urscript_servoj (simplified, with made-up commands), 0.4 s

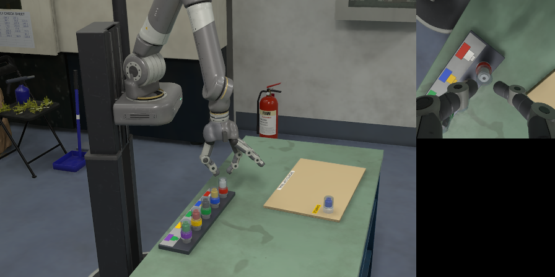R joints 25 23 -15 135 14 26 -84, 360 -226 937, 3 1 -100, 93 35 4, 22, tips 0 -24 175, 30 124 157, 0 22 178, -30 124 157. Torso joints 836. Base. Camera 561 -1900 1718, -14 92 -37, 99 13 -3
servoj([0.4297, 0.4067, -0.2577, 2.3622, 0.2421, 0.4478, -1.4722])
rq_move(218)
set_thumb([0.000, -0.024, 0.175])
set_index([0.030, 0.124, 0.157])
set_middle([0.000, 0.022, 0.178])
set_ring([-0.030, 0.124, 0.157])
set_torso([0.836])
set_base([0.000, 0.000, 0.0000])

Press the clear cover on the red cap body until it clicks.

servoj([0.3735, 0.2616, -0.3344, 2.3517, 0.0750, 0.6188, -1.4546])
rq_move(155)
set_thumb([0.000, -0.046, 0.176])
set_index([0.030, 0.125, 0.157])
set_middle([0.000, 0.044, 0.178])
set_base([0.000, 0.000, -0.0004])
